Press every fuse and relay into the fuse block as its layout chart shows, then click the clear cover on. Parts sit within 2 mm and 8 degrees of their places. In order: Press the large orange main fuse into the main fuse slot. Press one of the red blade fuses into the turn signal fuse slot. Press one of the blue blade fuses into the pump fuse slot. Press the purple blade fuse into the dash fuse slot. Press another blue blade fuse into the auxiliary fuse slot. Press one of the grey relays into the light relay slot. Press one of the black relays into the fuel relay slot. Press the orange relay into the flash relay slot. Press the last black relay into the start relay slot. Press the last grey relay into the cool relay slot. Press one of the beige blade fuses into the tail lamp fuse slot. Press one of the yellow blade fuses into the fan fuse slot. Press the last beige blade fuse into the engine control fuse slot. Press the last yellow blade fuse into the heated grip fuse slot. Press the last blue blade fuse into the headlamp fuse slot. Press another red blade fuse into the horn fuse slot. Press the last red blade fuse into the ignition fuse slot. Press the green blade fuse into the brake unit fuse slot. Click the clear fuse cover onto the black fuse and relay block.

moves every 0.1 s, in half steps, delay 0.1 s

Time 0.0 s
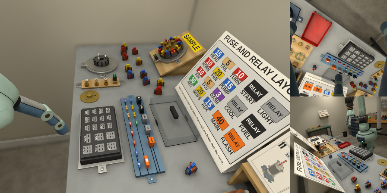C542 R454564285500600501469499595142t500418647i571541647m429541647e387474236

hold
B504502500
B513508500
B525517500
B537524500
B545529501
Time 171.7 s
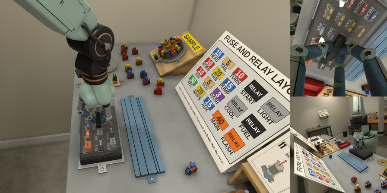C542 R473609345501600502598499522005t500482645i505505644m496505645e436484295

R502502499t500500501i499500500m501500500
R502498499t500498500i501501500m498501500
R500496500t500497500i503502500m497502500
R500480500t500490499i513507500m487507500
R499460498t500476500i523512502m476512501
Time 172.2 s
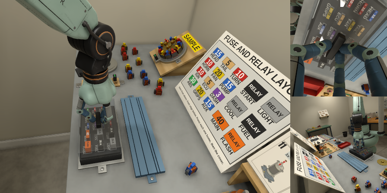C542 R473608345501600501598499522013t500478646i508507645m493507646e436484294

R493434497t500479501i523511502m476512501
R489418497t500491501
R481412495t500502500m492503500
R475420494t500505500m497501500
R478438495
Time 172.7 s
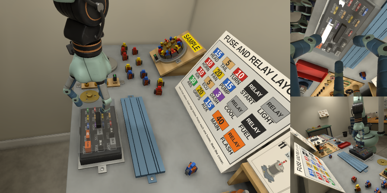C542 R470588344501600502598499522060t500460646i532518647m468519647e427479285

R485456498
R493478500i501500500
R497494499
hold
hold
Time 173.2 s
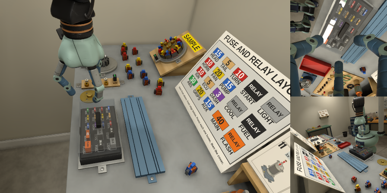C542 R467580344501600501598499522059t500462646i533519647m468519647e423476279

hold
hold
hold
hold
hold
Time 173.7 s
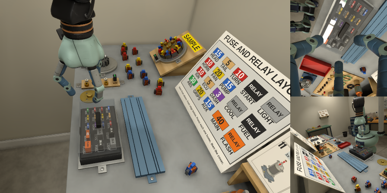C542 R467580344501600501598499522059t500462646i533519647m468519647e423476280

done
